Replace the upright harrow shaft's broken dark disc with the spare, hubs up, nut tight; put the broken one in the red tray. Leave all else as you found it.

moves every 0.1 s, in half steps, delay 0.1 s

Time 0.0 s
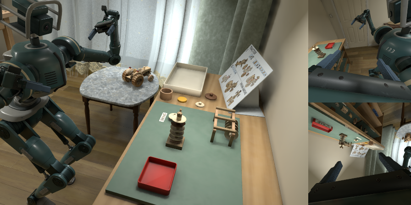C531 R411602435580543542444532576110e337647406 L433592561479532407412534532110e440646634

hold
R500496500 L500496500
R500486500e500486500 L500486500e500486500
R500472500e500472500 L500472500e500472500
R500460500e500460500 L500460500e500460500
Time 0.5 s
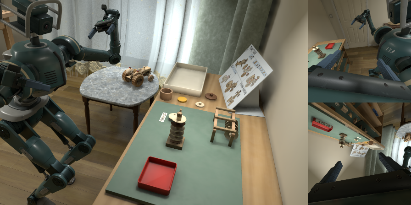C531 R411600435580543542444532576110e337646406 L433589561479532407412534532110e440645634

R500450500e501450497 L500450500e502450499
R500446500e501446497 L500446500e504448498
R500454500e500454500 L500454500e500454500
R500456500e500456500 L500456500e500456500
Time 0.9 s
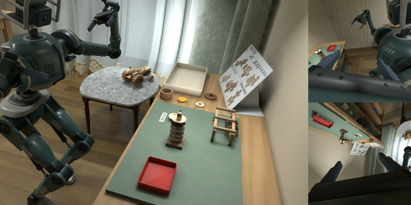C531 R411589435580543542444532576110e337635406 L433579561479532407412534532110e441634634

R500458500e500458500 L500458500e500458500
R500458500e500458500 L500458500e500458500
R500458500e500458500 L500458500e500458500
R500458500e500458500 L500458500e500458500
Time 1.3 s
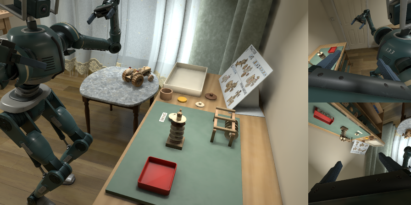C531 R411580435580543542444532576110e337626406 L433570561479532407412534532110e441625634

R500460500e500460500 L500460500e498460501
R500458500e500458500 L500458500e498458501
R500464500e499464503 L500464500e498462501
R500474500e500474504 L500472500e496472500
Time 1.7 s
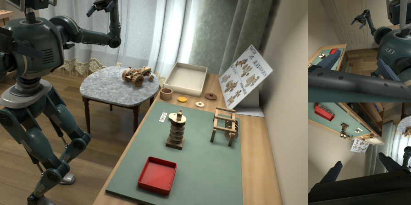C531 R411570435580543542444532576110e337615406 L433560561479532407412534532110e440614634

R500488500
R500496500
hold
hold
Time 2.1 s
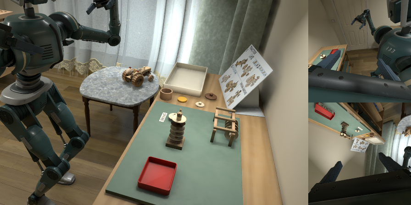C531 R411569435580543542444532576110e337614406 L433559561479532407412534532110e440613634

hold
hold
B501498500
B504495501
B508490502
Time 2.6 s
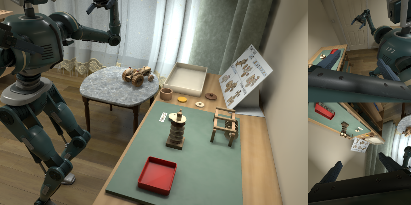C531 R411568435580543542444532576110e337614406 L433558561479532407412534532110e440613634

B512485504
B515481504
B518477505
B521474506
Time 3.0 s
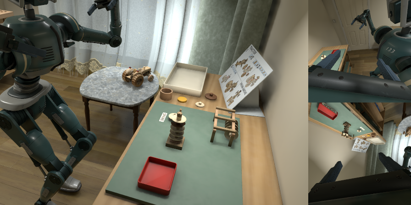C531 R416569428580543542443532576110e341614399 L436558554480532407411534531110e442613628

B523471507
B525468507
B527465507
B529464508
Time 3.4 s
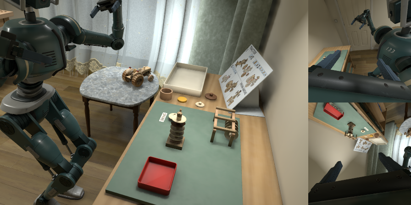C531 R425568414579543544441532574110e351614385 L443558541482532407411535529110e447613615

B530463509
B530462509
B530461508
B530462508
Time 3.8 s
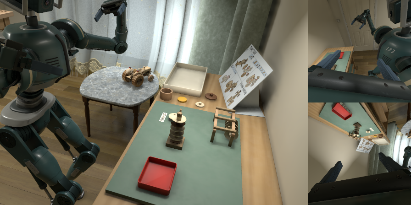C531 R438569397578543546439532573110e363614366 L452558524484532406410534527110e454613599

B529463508
B527466508
B526467507
B525469507
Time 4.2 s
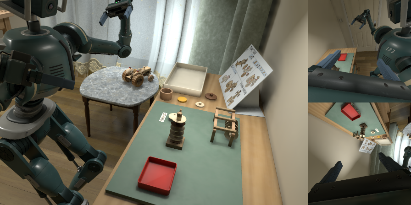C531 R449569381577543548438532571110e376614348 L460558509487532406409534525110e461613583

B522472506
B519476506
B516480505
B512484504
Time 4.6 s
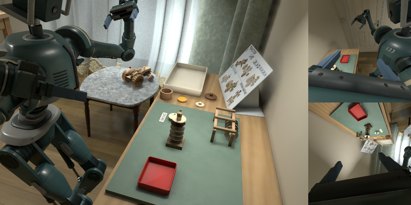C531 R459569369576543549436532570110e388614333 L468558496489532406409534523110e468613569

B509488502
B506493501
hold
hold
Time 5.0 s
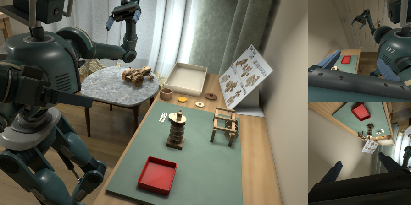C531 R462569365576543550436532570110e391614329 L470558493489532406409534522110e470613566

hold
hold
hold
hold
hold
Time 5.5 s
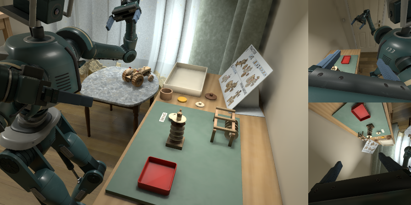C531 R462569366576543550436532570110e391614329 L470558493489532406409534522110e470613566

hold
R502500499
R504498499501502497500
R506494498502504495500
R508492497504504492500e511510502
R512490498504506492500e518512502
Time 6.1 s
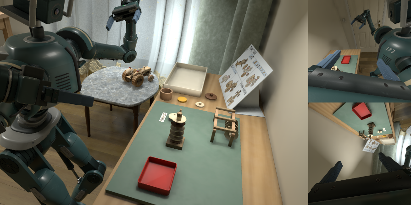C531 R463567365578539549439533572110e392615329 L470558493489532406409534522110e470613566

R515488499505508490500e516514503
R515486499504508488500e518516504
R516482499506508485500e525516504
R519476500507508485500e529516505
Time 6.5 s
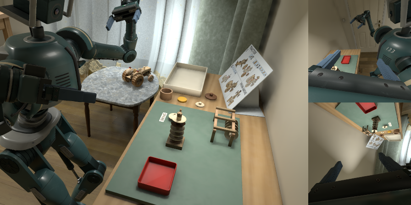C531 R466565365583532546445535576110e395617330 L470558493489532406409534522110e470613566

R522472501509508482500e532518506
R521468506508508480500e536518507
R520464508509508478500e541516507
R519454513510506473500e547514509
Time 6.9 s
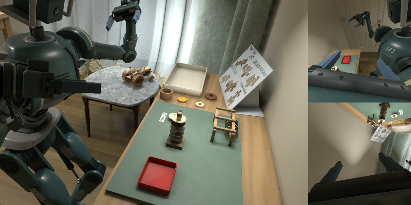C531 R470559366589518542454537581110e401620331 L470558493489532406409534522110e470613566

R518448517509506471500e552510510
R516442522509504471500e561506511
R515440525514502474500e566502514
R526448527526496485500e572500518
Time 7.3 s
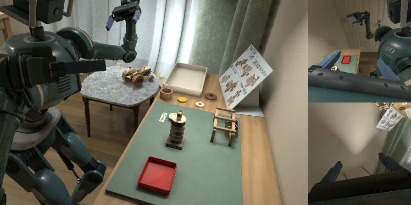C531 R474546370592494539466538586110e416622333 L470558493489532406409534522110e470613566

R553474524542484507500e576502525
R582506525555474532500e578504531
R603538530563470555500e575500534
R608556546561470568500e574498538
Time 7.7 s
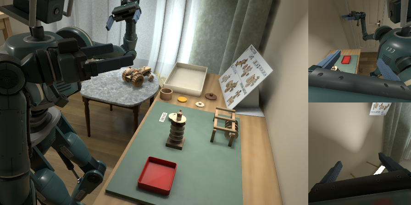C531 R487544375587492549451504587110e428622338 L470558493489532406409534522110e470613566

R609564566557470576500e573494541
R602570584549472581500e572486543
R595574599541476583500e568482545
R584578609532482586500e567476547
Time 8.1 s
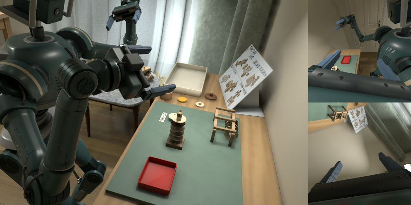C531 R510558390572515568450443565110e444621346 L470558493489532406409534522110e470613566

R570582618523488587500e564472550
R556584622513492587500e560466552
R544584618503498583500e556462553
R532584612495504580500e549460551
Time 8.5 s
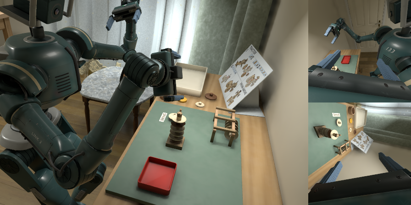C531 R526577419543546577499414552110e461613360 L470558493489532406409534522110e470613566

R522584602488510576500e546458554
R514584592480516570500e542454555
R509582577475522563500e535456554
R504576562471528556500e530454551
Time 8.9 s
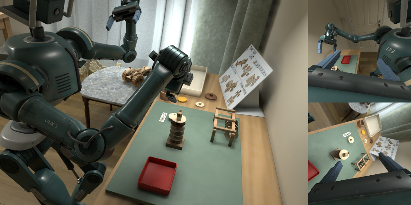C531 R529593438522569569541430558110e468605369 L470558493489532406409534522110e470613566

R502570548466530550500e524458551
R501562534465534541500e520458546
R503554520465536535500e517456545
R503548509465536529500e514460542
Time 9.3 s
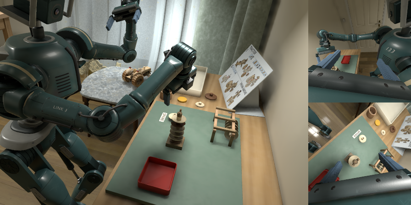C531 R530607447507589546574465557110e474596380 L470559493489532406409534522110e470613566

R505538502467536522500e509462539
R505530496467534515500e506466536
R505522490470532512500e505468534
R506516487473530507500e504472530
